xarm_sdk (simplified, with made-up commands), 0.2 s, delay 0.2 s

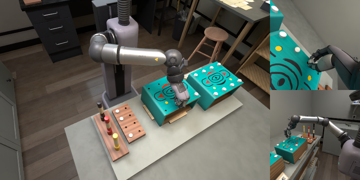R 607 -21 169, -1 0 -100, 100 0 -1, 10, tips 12 27 105, 21 50 106, 5 50 106, -8 35 49. Base. Camera 800 -374 708, -50 33 -80, 49 87 4
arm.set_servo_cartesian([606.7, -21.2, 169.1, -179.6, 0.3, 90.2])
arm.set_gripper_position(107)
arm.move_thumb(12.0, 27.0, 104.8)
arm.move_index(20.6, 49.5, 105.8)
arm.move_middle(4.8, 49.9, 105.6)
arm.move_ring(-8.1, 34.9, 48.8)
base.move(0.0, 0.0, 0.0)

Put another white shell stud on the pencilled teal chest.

arm.set_servo_cartesian([606.8, -21.9, 157.9, -179.6, 0.2, 90.2])
arm.set_gripper_position(0)
arm.move_thumb(13.2, 37.0, 102.2)
arm.move_index(19.4, 43.9, 104.0)
arm.move_middle(4.6, 45.2, 103.7)
arm.move_ring(-8.1, 34.9, 48.7)
base.move(-0.1, 0.1, 0.0)
